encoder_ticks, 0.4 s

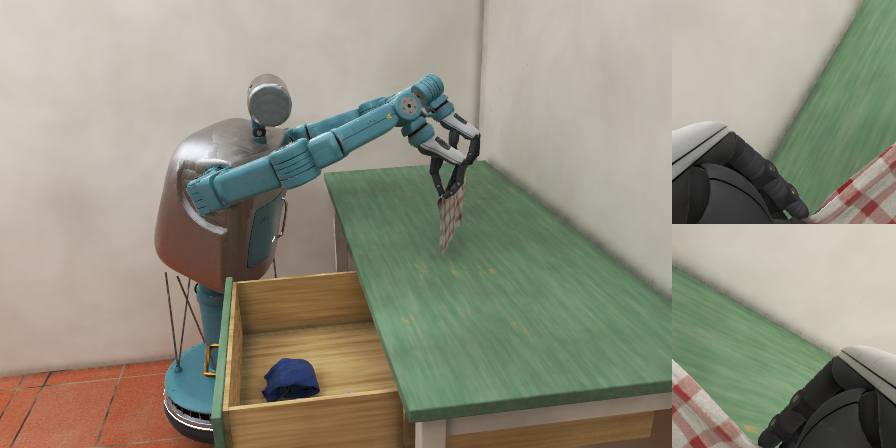R joints 134 20 -89 65 79 -80 46, 726 -124 981, 0 0 -100, 100 0 0, 0, tips 15 33 124, 21 46 124, 4 45 125. L joints 129 18 -79 63 71 -86 44, 729 117 980, 0 0 -100, -100 1 0, 0, tips 15 -37 124, 21 -51 125, 4 -49 125. Torso joints 82. Base. Camera 934 -1483 1451, -32 87 -37, 94 32 -4
3576,2275,1034,2788,2952,1133,2570,0,15,33,124,21,46,124,4,45,125,3514,2252,1151,2768,2858,1075,2547,0,15,-37,124,21,-51,125,4,-49,125,82,0,0,2048

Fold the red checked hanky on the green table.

3574,2287,1033,2814,2949,1132,2584,0,16,41,122,20,43,122,4,44,124,3510,2264,1151,2795,2856,1072,2562,0,16,-46,122,21,-46,123,4,-48,124,82,0,0,2048
